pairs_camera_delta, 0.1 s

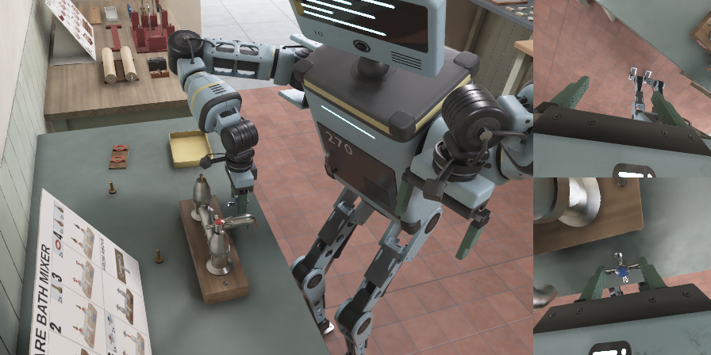R -76 65 1231, -5 78 62, -31 -60 74, 58. L 267 83 741, -5 79 62, -62 -51 60, 110. Base. Camera 850, 5 -79 -62

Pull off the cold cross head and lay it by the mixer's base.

R: position x=-1 y=+14 z=+10 rotation rx=-0.2 ry=-0.1 rz=+0.0 grip=-9 | L: position x=+0 y=+0 z=+0 | base forward=+0 left=+0 turn_left=+0.0
